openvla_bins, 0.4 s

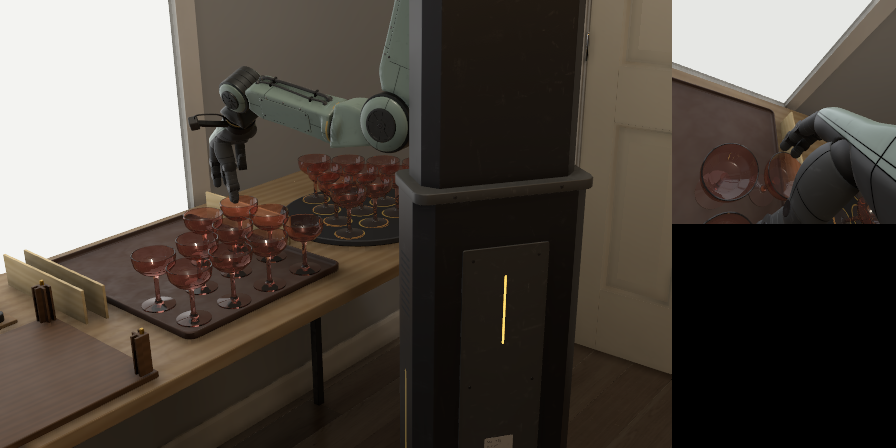R -229 -79 1823, 3 93 36, -33 -33 89, 95, tips 20 -1 149, 31 113 150, 9 113 150, -13 48 80. Camera 1509, -3 -94 -35

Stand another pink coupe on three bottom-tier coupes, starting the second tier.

92 148 121 129 164 143 210 128 128 128 128 128 128 128 128 128 128 128 128
